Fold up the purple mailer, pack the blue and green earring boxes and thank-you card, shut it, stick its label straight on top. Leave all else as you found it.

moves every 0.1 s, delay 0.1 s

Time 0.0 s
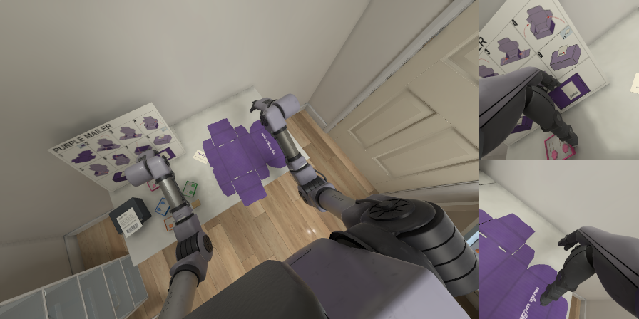C573 R526668354500600500450500587096t515488623i526605624m505606625r484606622l460602603e568648264 L405683304500600500550500413096t515512623i526395624m505394625r484394622l460398603e464643219

hold
Lm500502500
Lm500519499r501511501l500502501
Lm500544485r504542494l505524507
Li500501500m500554462r505562467l511553495
Lm500539457r503549448l512559467
Lm500516471r501520459l507536454
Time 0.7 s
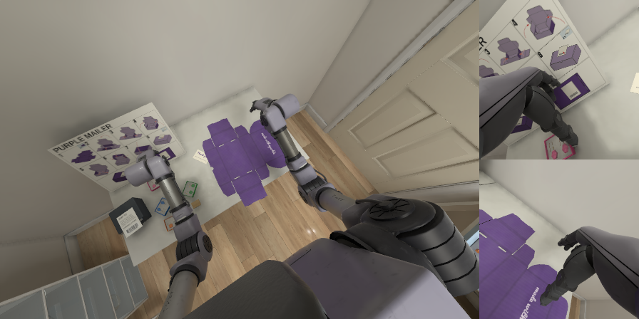C573 R526668354500600500450500587096t515488623i526605624m505606625r484606622l460602603e568648264 L405683304500600500550500413079t515512623i526395625m505441608r488440612l467428609e464643219

Lm500504488r500503481l501509467
Lm500501494r500501493l499498486
Lm500500495r500500495l500499494
Rm500498500 Lm500500497
Rm500481499r501490501l500498501
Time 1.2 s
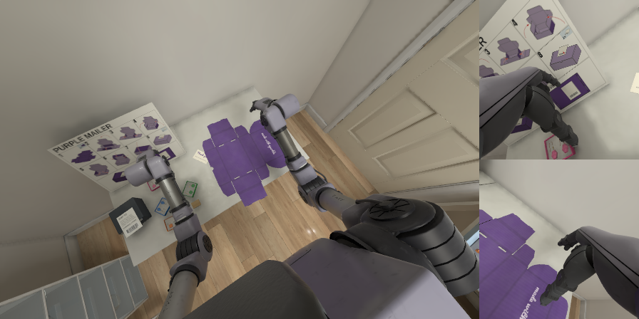C573 R526668354500600500450500587096t515488623i526605624m505606625r484606622l460602603e568648264 L405683304500600500550500413071t515512623i526396624m505457576r489461568l473462561e464643219

Rm500456485r504458494l505476507
Rm500446462r505437467l511447495
Ri500499500m500461457r503451447l512441467
Rm500484471r501480455l507464454
Rm500496488l501491467
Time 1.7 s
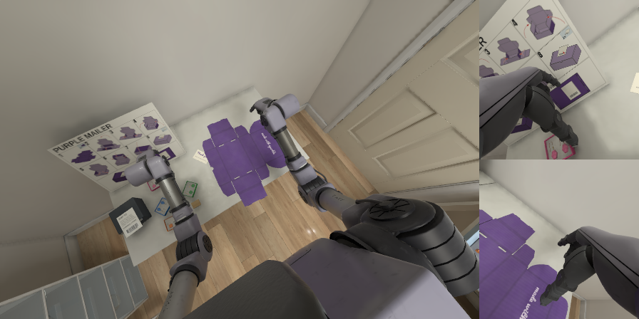C573 R526668354500600500450500587073t515488623i526605625m505547590r489542589l472546596e568648264 L405683304500600500550500413071t515512623i526396624m505457574r489460566l473463560e464643219

Ri500501500m500499494r500501493l499502486
Rm500500495r500500498l500501494
B498500495
B494500483
B487501466
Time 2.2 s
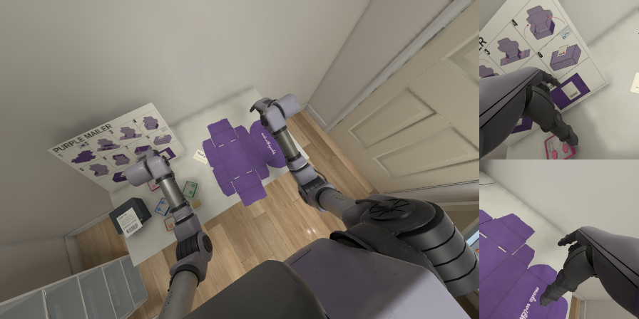C573 R526668354500600500450500587072t515488623i526605624m505544574r489540566l473538560e568648264 L405683305500600500550500413071t515512623i526396624m505457574r489460566l473463560e464643219

B481502451
B476503439
B474503431
B473503427
B473503430
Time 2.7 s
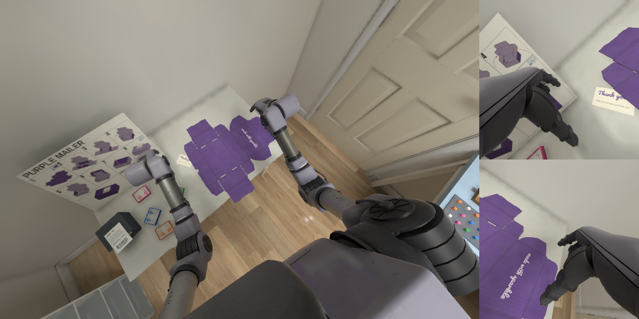C572 R532665357500600500451500587072t515488623i526605625m505544574r489540566l473537560e574644266 L411680308500600500549500413071t515512623i526396624m505457574r489460566l473463560e469640222

B475502436
B480502447
B486501462
B493501480
hold
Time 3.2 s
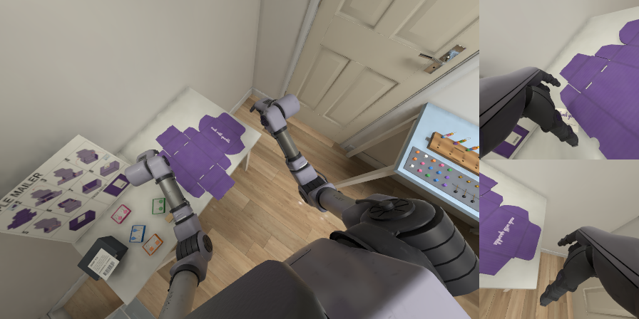C571 R525666359500600500450500586072t515488623i526605625m505544574r489540566l473537560e568646269 L405682308500600500550500413071t515512623i526396624m505457574r489460566l473463560e464641223

hold
hold
hold
hold
hold
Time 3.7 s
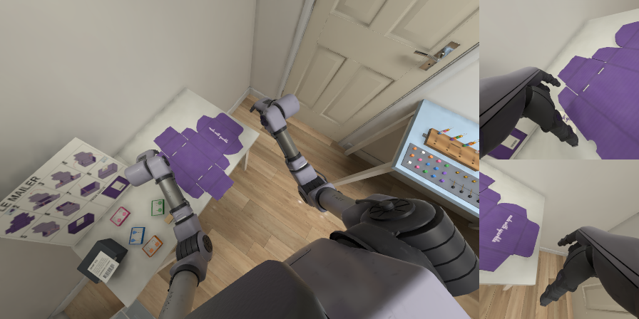C571 R525668359500600500449500586072t515488623i526605625m505544574r489540566l473537560e568647270 L405683307500600500551500414071t515512623i526396624m505457574r489460566l473463560e465643223

hold
R500505500e500505500 L500505500e500505500
R500514500e500514500 L500514500e500514500
R500522499e500521500 L500522500e500521500
R500523499e500523500 L500523499e500523500
R500520500e500522501 L500520500e500522500
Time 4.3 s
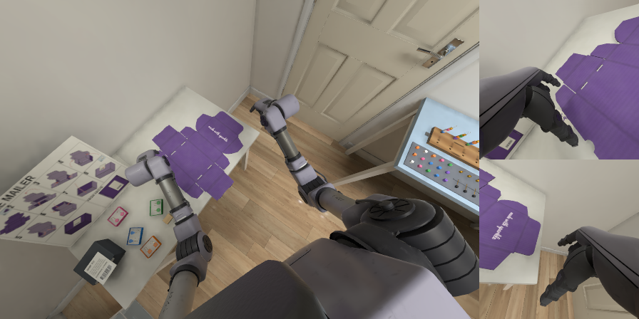C572 R525671357500600500447500585072t515488623i526605625m505544574r489540566l473537560e570650269 L406687303500600500553500415071t515512623i526396624m505457574r489460566l473463560e468646220

R500513501e500515501 L500513500e500515500
hold
hold
hold
hold
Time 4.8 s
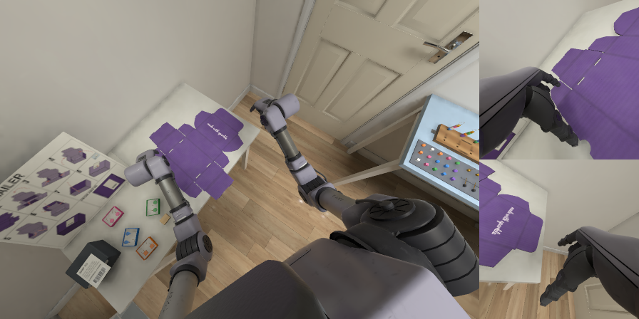C572 R523668358500600500448500585072t515488623i526605625m505544574r489540566l473537560e567648269 L404684305500600500552500415071t515512623i526396624m505457574r489460566l473463560e464644221

hold
R498502496500495499500t500503501i500497501 L497501500499502500500t500497501i499507501
R495504491500489498500t500506501i499494501 L494501500498504499500t500494501i499510501
R491507485499483497500t500509501i499491501 L492500500497505499500t500491501i499512501
R489509482499479496500t500510500i499491500 L492501501497505499500t500490500i499510497
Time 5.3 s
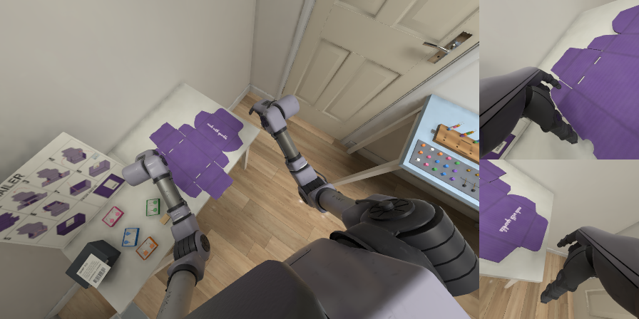C572 R522669355502600500439501579064t515493624i525600626m505544574r489540566l473537560e567648268 L402684305501600498549498413062t515507624i525404626m505457574r489460566l473463560e462643221

R488510480499476495500t500510499i499491499 L491502501496506499500t500490499i499510492
R487511478498474495500t500510495i499490494 L489502501496507499500t500490494i499510488
R486511477498473495500t500510490i499490490 L487501500495508498500t500490490i499509488
R487511477498473495500t500510487i499491487 L487501500495509498500t500490486i500504493
R487511477498472495500t500509490i499493491 L486501501495510498500t500492491i500504497
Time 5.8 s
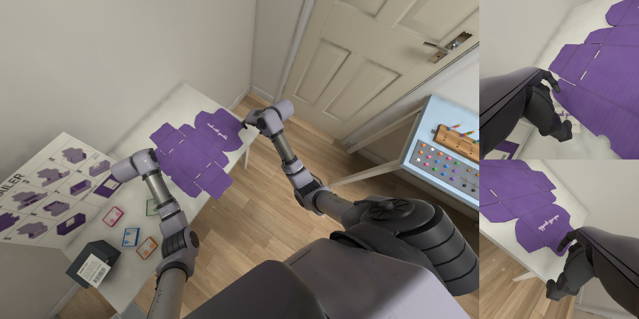C572 R516675344511599501411509545038t515510617i524582618m505544574r489540566l473537560e564649266 L397685305503599490537490408036t515490616i524422612m505457574r489460566l473463560e454641224

R487510477499473495500t500507499i499493498m500500499r500500499l500500499 L486502501495509498500t500493500i499506497m500500499r500500499l500500499
R486510477499473495500t500499499i500500499m500500501r500500499l500501500 L487502501495508499500t500500499i500500499m500500499l500499500
R487511477498473495500t500501498i500499498m500500501r500501500l500501500 L489502500495507499500t500499498i500501500m500499500l500499500
R487511477498472495500t501507499i500494498m500500499r500500499l500500499 L490502501496507499500t500492497i499508498m500500499r500500499l500500499
R487511477498473495500t500499499i500501499m500500499r500500501l500499500 L490501501496507498500t500501498i500500501m500500501r500500501l500501500
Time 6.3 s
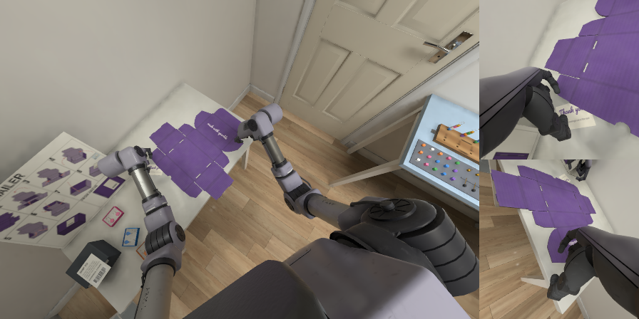C572 R509680332518598506402519497028t516517610i523576610m505544575r489540566l473538559e554650262 L390686305503598481523480405027t515483610i523426609m505456574r489460566l473462559e444635229

R487510477499474495500t500498499i500499499 L490501500497506499500t500500499i500498501r500500501
R488509479499476495500t499498498i500502499m500500501 L492501501497505499500t500503499i500495501
R490508482499479496500t500500499i500501500 L494501501497505499500i500498500
R492507486499482497500 L494500500498505499500
R494506489499486497500 L494500500498504500500
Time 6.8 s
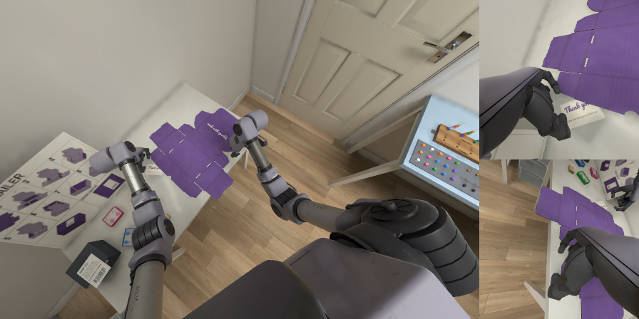C572 R503685322522597514414526456027t515518609i523575610m505544574r489540566l473537559e541648257 L386686305503597475512475404027t515482608i523425610m505456575r489460566l473463559e438630233

R496504490499490497500 L495501500498503499500
R497502495
R499500499500498500500 L499500500500501500500
R501500500
hold
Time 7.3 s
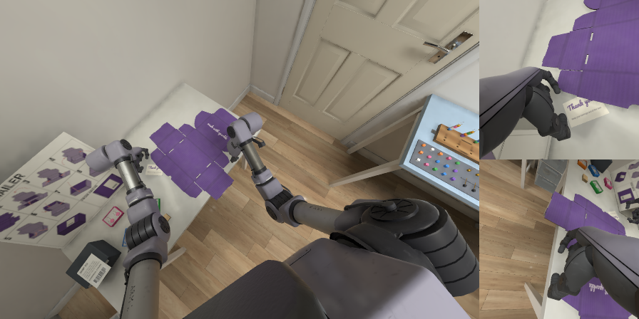C572 R502687319522596516421527445027t516517609i524575610m505544574r489540567l473537559e536647255 L384687305502596473508473404027t515482608i523425610m505456575r489460566l473463559e435627235

Li499507503m500505494r500502493l500501495
Lm500502491
Li499508503m500502491r500502494
Li501491503
Li501484503
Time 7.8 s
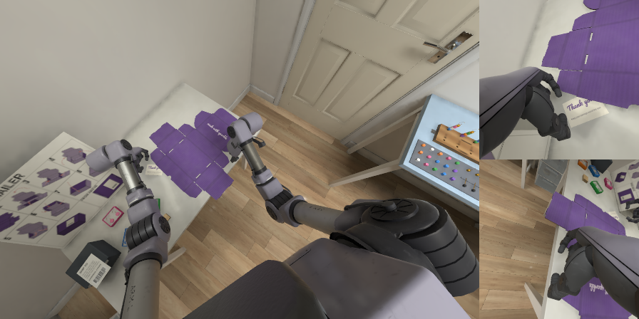C572 R502687319522596516421527445027t516517609i524575610m505544574r489540567l473537559e536647255 L384687305502596473508473404022t515482608i523432614m505459565r489462559l473464555e435627235

Li501484503
Li501484501
Li502483500
Li502483498
Li502483497
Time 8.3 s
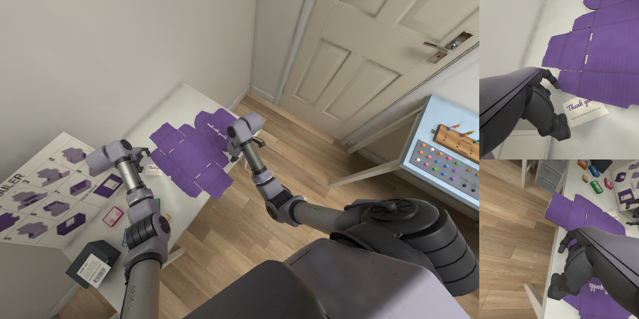C572 R502687319522596516421527445027t516517609i524575610m505544574r489540567l473537559e536647255 L384687305502596473508473404036t515483608i525404617m505460564r489463559l473464554e435627235

Li502483495
Li502484494
Li502485493
Li499504504
Li499506506
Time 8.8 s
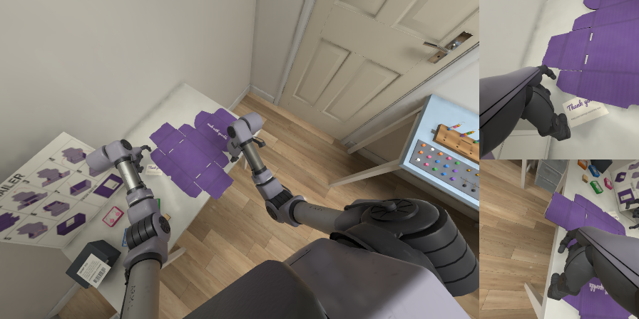C572 R502687319522596516421527445027t516517609i524575610m505544574r489540567l473537559e536647255 L384687305502596473508473404049t515482608i528378609m505460564r489463559l473464554e435627235

Li501491496
Li502485491
Li501486491
Li501493496
Li500495498
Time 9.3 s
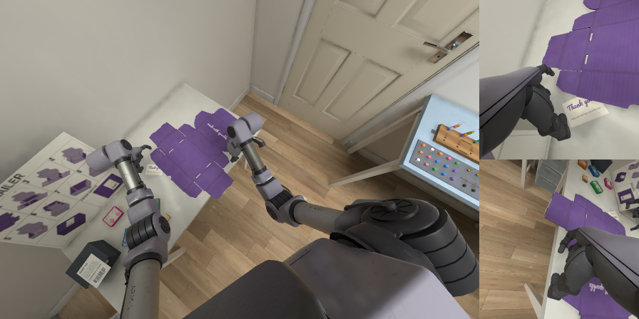C572 R502687319522596516421527445027t516517609i524575610m505544574r489540567l473537559e536647255 L384687305502596473508473404053t515482608i529369605m505460564r489463559l473464554e435627235

Li500496498
Li500495497
Li500495496
Li500495496
Li500496496
hold
Ri499493503m500495494r500498493l500499495
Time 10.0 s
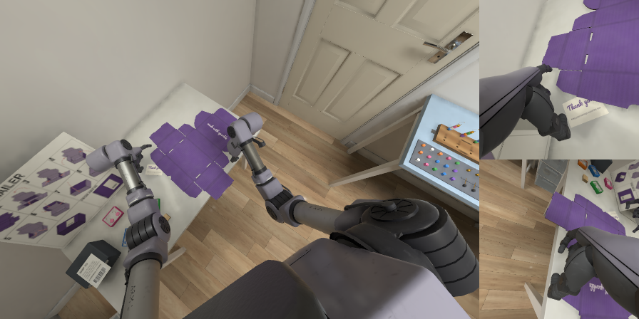C572 R502687319522596516421527445027t516517609i524575610m505544574r489540567l473537559e536647255 L384687305502596473508473404059t515483608i530358598m505460564r489463559l473464554e435627235

Rm500498492
Ri499492503m500498491r500498494
Ri501510504
Ri501516503
Ri501516503
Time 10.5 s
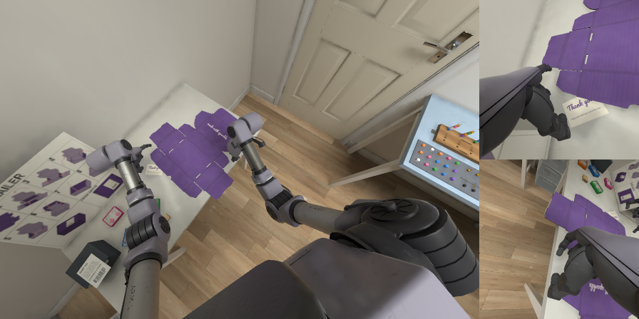C572 R502687319522596516421527445025t516517609i523575616m505540564r489538559l473536554e536647255 L384687305502596473508473404059t515483608i530357597m505460564r489463559l473464554e435627235

Ri502516501
Ri502517500
Ri502517498
Ri502517497
Ri502517495
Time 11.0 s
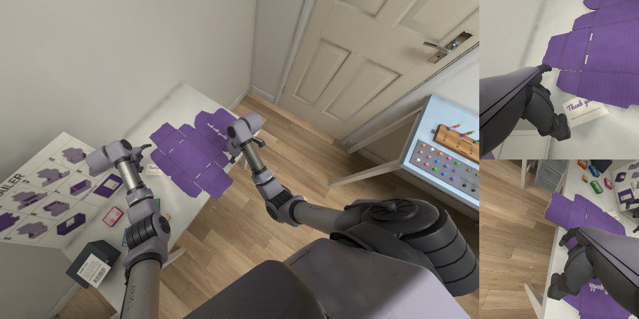C572 R502687319522596516421527445039t516517609i526602616m505540564r489538559l473536554e536647255 L384687305502596473508473404059t515483608i530357597m505460564r489463559l473464554e435627235

Ri502516494
Ri502516493
Ri500497504
Ri500496505
Ri501510494
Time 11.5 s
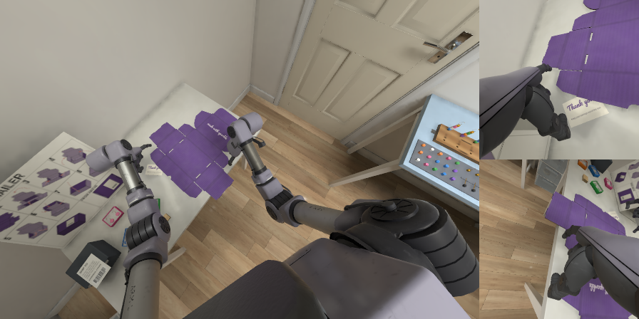C572 R502687319522596516421527445048t516517609i528619613m505540564r489538559l473536554e536647255 L384687305502596473508473404059t515483608i530357597m505460564r489463559l473464554e435627235

Ri502516490
Ri502514491
Ri501507495
Ri501506496
Ri501505496
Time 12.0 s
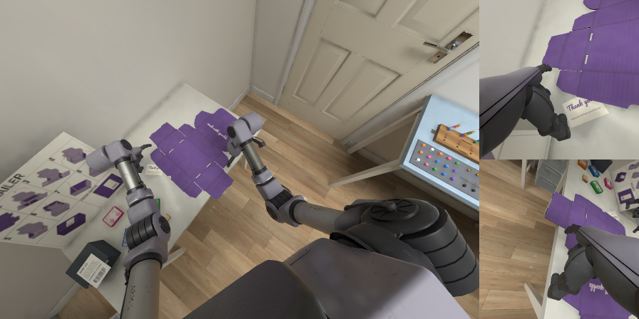C572 R502687319522596516421527445056t516517609i529636603m505540564r489538559l473536554e536647255 L384687305502596473508473404059t515483608i530357597m505460564r489463559l473464554e435627235

Ri501505496
Ri500504497
Ri500502498
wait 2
R500507500 L501507500
R500514499 L501514500
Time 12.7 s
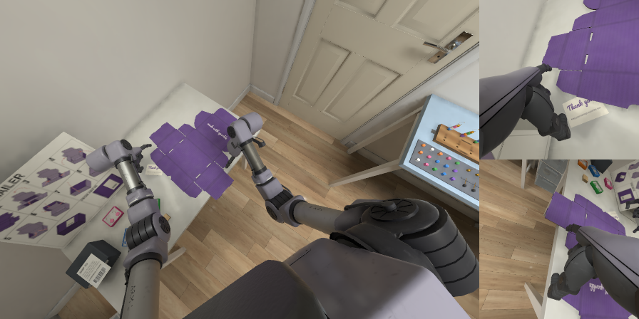C572 R502687319522596516421527445059t516517609i530643597m505540564r489538559l473536554e536647255 L384687305502596473508473404059t515483608i530357597m505460564r489463559l473464554e435627235

R501516499 L502516499
R500513499500501500500 L501513499
R499510500 L501511500
R499509499 L500508500
L500504500
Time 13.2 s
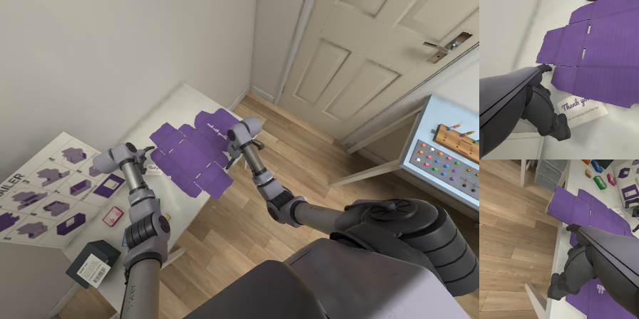C572 R502693319523596515420527446059t516517609i530643597m505540564r489538559l473536554e538648255 L385693305502596473508473404059t515483608i530357597m505460564r489463559l473464554e435626235

hold
Li500500501
Li500502504
R500501500 L501501500
R495502500499500500500 L505501500
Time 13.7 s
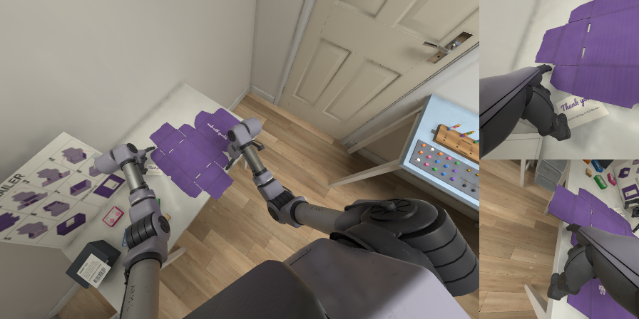C572 R501694319522596515420527446060t516517609i530643597m505540564r489538559l473536554e538648255 L385694305502596473508473404059t515483608i530357597m505460564r489463559l473464554e435626235

R492502500i500499501 L510501500i500501501
R498501500500505500500 L511502500498501500500i500497495
R508499501502510499500i500499502 L508502500498502500500i501495493
R513499505502509498500 L506501500499503500500i501496493
R513500508501506499500 L506500501i500499497
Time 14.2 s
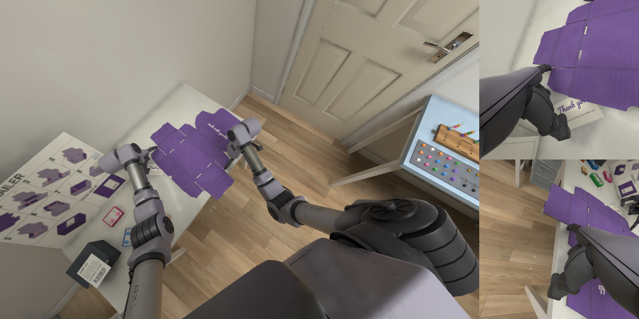C572 R501695319523596513417526451060t516517609i530644596m505540564r489538559l473536554e538648254 L388694305502596473507473404060t515483608i531355594m505460564r489463559l473464554e437628235

R514500511501505499500i500497504 L506500502500502500500i500503503
R515500511500506499500i500501499 L507500502500503500500i499506509
R516501511500507499500i501504494 L506500501500504500500i499504507
R516501512500508500500i501505493 L506500501499504500500i499505507
R517500511501508500500i501505493 L507501501499505500500i499506507
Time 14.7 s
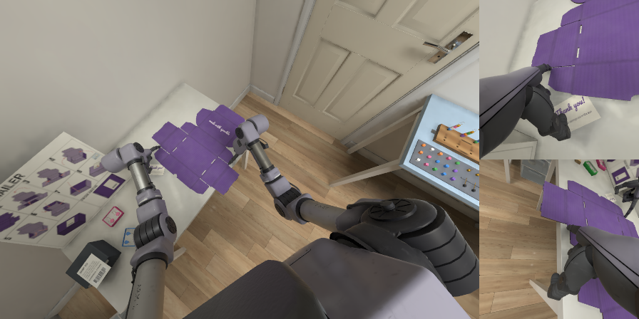C572 R508694323525596511412527460061t516517609i531645595m505540564r489538559l473536554e545649258 L391694306500596473502473404060t515483608i530356596m505460564r489463559l473464554e439629235

R518500511501509500500i501504493 L507502501499507500500
R518500511500510500500i500501498 L507503500499508500500
R518500512500510500500i500498503 L507503500499508499500i500501500
R519500512500511500500i500498503 L508503500498508499500i500497496
R518501512500512500500 L507502500498508500500i501495493
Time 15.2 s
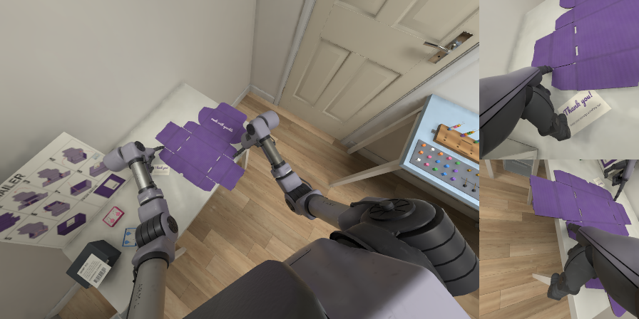C572 R517694330527596507407527476062t516517609i531648591m505540564r489538559l473536554e556650262 L394694307498597474492474404059t515483608i530358599m505460564r489463559l473464554e440629235

R518501512500513500500 L507501501498509500500
R518500512500513499500i500501498 L507500502499510500500i500499498
R517500512500513499500i500502496 L507500501500509500500i500503503
R516501513501514499500i501504494 L508500500500509500500i499506507
R514501513501515500500i501505493 L507501499499510500500i499507509
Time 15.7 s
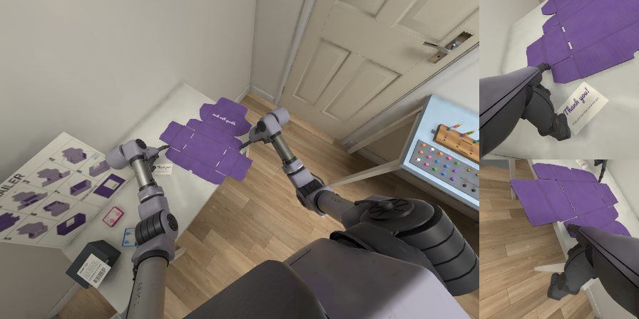C572 R526694336527596500404527498061t516517609i531647592m505540564r489538559l473536554e566649266 L397694308494596474477473407060t515483608i531355593m505460564r489463559l473464554e440628237

R512500514500516500500i501504493 L507501498499511500500i499505507
R510500514500516500500i500499502 L507502495499512500500i499505506
R508500514500515500500i500496506 L507503493499512500500i499504504
R504500515500515500500i499496507 L505503491499513501500i500502502
R501500517500515499500 L505502491498515501500i500500501
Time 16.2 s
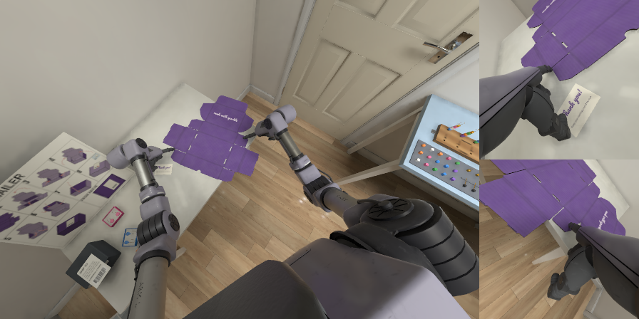C572 R532695343526596492407527524062t516517609i531648590m505540564r489538559l473536554e572648269 L400694307489596476459474413059t515483608i530358599m505460564r489463559l473464554e441628236

R498500517501514499500 L505502490498516501500i500499499
R494501517501513499500i500496504 L505502490498517500500i500499499
R491501517500512499500i499495506 L506502489499517500500i500500499
R488501519500511499500i499493508 L506501489499518500500i500499498
R485501518500509499500i499491509 L507501489499517501500i500499497
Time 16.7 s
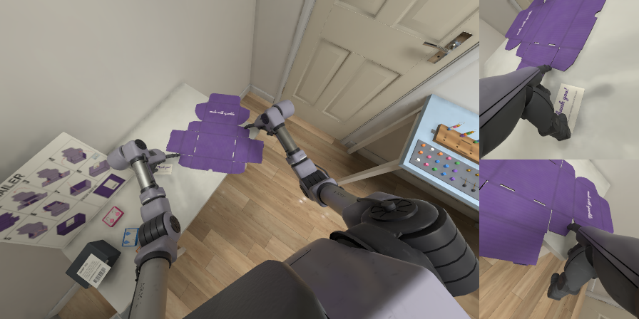C572 R530694352523596487416527547060t516517609i530645595m505540564r489538559l473536554e567646274 L402694303482596480436473428060t515483608i530356596m505460564r489463559l473464554e442630235

R483502518500506499500i499491509 L507500490499517501500i500501500
R482503517499504498500i499494506 L508500491499517500500i500503504
R481504516499503498500i500499502 L508500492499517500500i499505507
R479504515i500502498 L509501493500516500500i499505507
R479504513i501505495 L511501493499515500500i499505507
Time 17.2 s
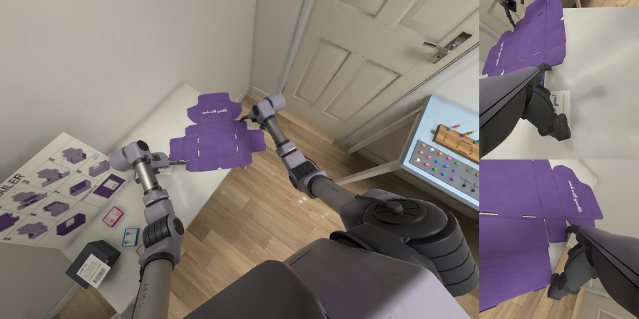C572 R521693362520597485421525556057t516517609i530639602m505540564r489538559l473536554e557642281 L406694298476596486417473451060t515483608i530356596m505460564r489463559l473464554e444632234

R478504512i501507493 L513502493499515500500
R478503511i501506493 L514502494499514501500
R479501509 L514502495499513501500i500500499
R479500509i500501498 L515503495499511501500i501495493
R480500508 L515503496499510501500
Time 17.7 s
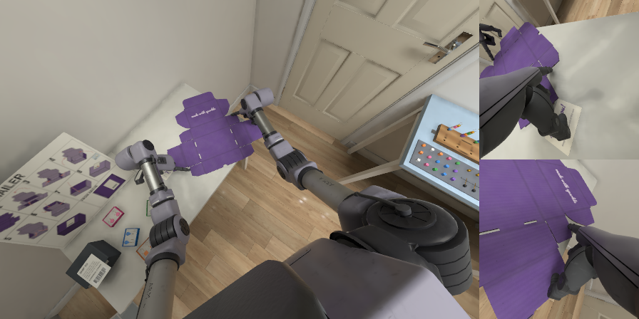C572 R510694369522596484422527556062t516517609i531648592m505540564r489538559l473536554e545636289 L412694296475596493407474473059t515483608i530359600m505460564r489463559l473464554e448633234

R481500507i500502497 L514501497500509501500i501496493
R481501506i501505493 L513500498500507501500i500499497
R481501505 L512500497500505501500i500501502
R483500505i500499500 L512500497499503500500i499504506
R484500504i499494508 L511500497499503500500i499505507
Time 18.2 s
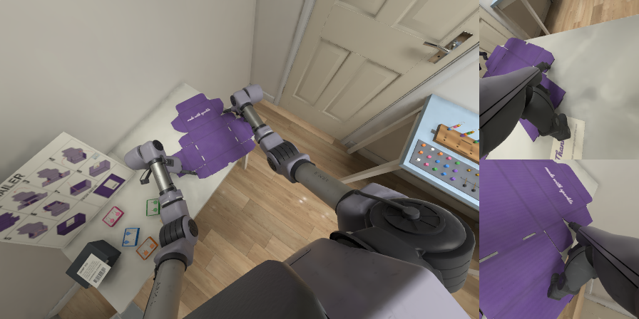C572 R500695372522596484422528556063t516517609i531650587m505540564r489538559l473536554e535628294 L419694295473596497405473487061t515483608i531354592m505460564r489463559l473464554e454635233

R486500503i499494509 L511501497i499505507
R488500502i499494509 L509501498500502501500i499505507
R493501500i499492510 L506502498
R497502499i499490511 Li500503503
Ri499495505 Li500496494
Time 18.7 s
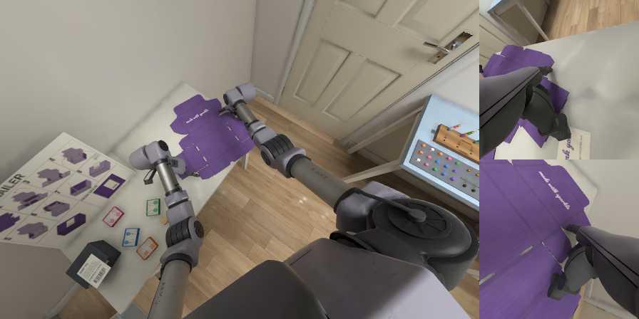C572 R493694374522596484422527556060t516517609i530643597m505540564r489538559l473536554e530623297 L424694294473596497404473491058t515483608i530359600m505460564r489463559l473464554e458636232

Ri500499500 Li501495493
R503503496499500498500i500503496 L501502498i501495493
R503497497i500503496 L500495499i500497494
R503490497 L498489501500499501500i500499498
R510487492i500500499 L492487507500493500500i500502503
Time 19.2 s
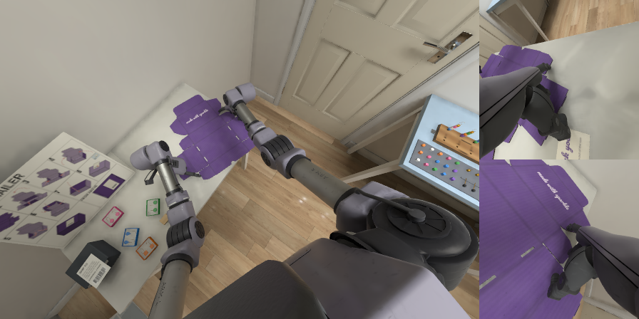C572 R493693374521596484422526556060t516517609i530644595m505540564r489538559l473536554e530624296 L424694293473596497404472491061t515483608i531354592m505460564r489463559l473464554e459636232

R520489485i500499502 L483488514500487500500i500503505
R533494474 L473493521500479500500
R541498468i500499502 L466498526500473500500i500501502
R545501464i500499501 L464500528501471500500
R546501464 L465500527501473501500
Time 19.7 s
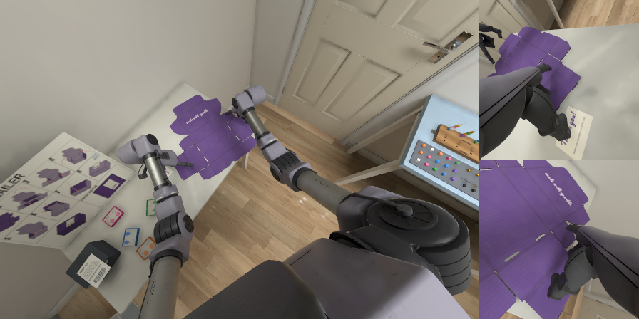C572 R505689364522596485422527556060t516517609i530644597m505540564r489538559l473536554e542637285 L414689301475596489411472465060t515483608i530356596m505460564r489463559l473464554e449630237

R546501463 L470501523501477501500
R547501464 L477502518501482500500
R544501465 L486507511501488500500
R542501467 L492511507501492501500
R535501472 L497512502501495501500
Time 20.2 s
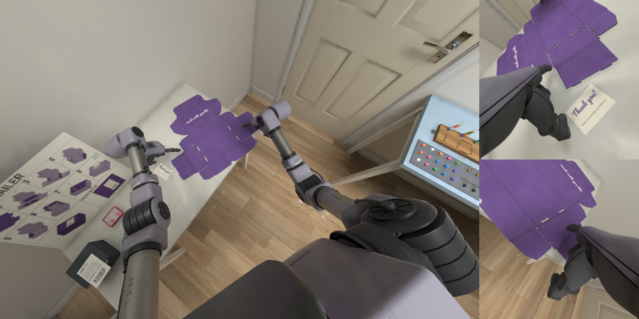C572 R528689346522596485422527556060t516517609i530643597m505540564r489538559l473536554e567648268 L401690311480596481430472435060t515483608i530356597m505460564r489463559l473464554e437616246

R527502479 L500510500501497501500
R517506486 L500506500
R510511492
R504512496 Li500502501
R501511499 Li500503502
